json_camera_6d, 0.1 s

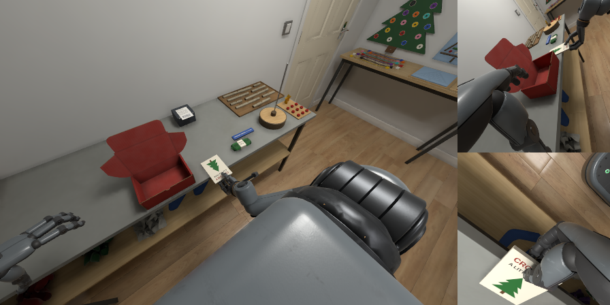R -24 123 778, -59 -50 64, 11 73 67, 9, tips 17 33 124, 25 60 125, 6 57 125, -14 58 121. L -468 271 416, 9 47 88, -42 82 -39, 96, tips 17 37 107, 32 -130 106, 6 -131 107, -20 -130 104. Base. Head -37 52. Camera 1468, 0 -62 -78
{"right": {"position": [-0.024, 0.123, 0.778], "rotation": [0.800, -0.464, 0.379, 0.107, 0.733, 0.671], "gripper": 0.009, "thumb": [0.017, 0.033, 0.124], "index": [0.025, 0.060, 0.125], "middle": [0.006, 0.057, 0.125], "ring": [-0.014, 0.058, 0.121]}, "left": {"position": [-0.468, 0.271, 0.416], "rotation": [0.901, 0.336, -0.273, -0.424, 0.815, -0.394], "gripper": 0.096, "thumb": [0.017, 0.037, 0.107], "index": [0.032, -0.130, 0.106], "middle": [0.006, -0.131, 0.107], "ring": [-0.020, -0.130, 0.104]}, "base": [0.000, 0.000, 0.000], "head": [-0.639, 0.899]}

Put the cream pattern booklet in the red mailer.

{"right": {"position": [-0.024, 0.121, 0.775], "rotation": [0.800, -0.464, 0.379, 0.107, 0.733, 0.671], "gripper": 0.002, "thumb": [0.017, 0.034, 0.124], "index": [0.025, 0.055, 0.125], "middle": [0.006, 0.052, 0.125], "ring": [-0.014, 0.053, 0.121]}, "left": {"position": [-0.468, 0.271, 0.416], "rotation": [0.901, 0.336, -0.273, -0.424, 0.815, -0.394], "gripper": 0.096, "thumb": [0.017, 0.037, 0.106], "index": [0.031, -0.130, 0.107], "middle": [0.006, -0.131, 0.107], "ring": [-0.020, -0.130, 0.104]}, "base": [0.000, 0.000, 0.000], "head": [-0.638, 0.899]}
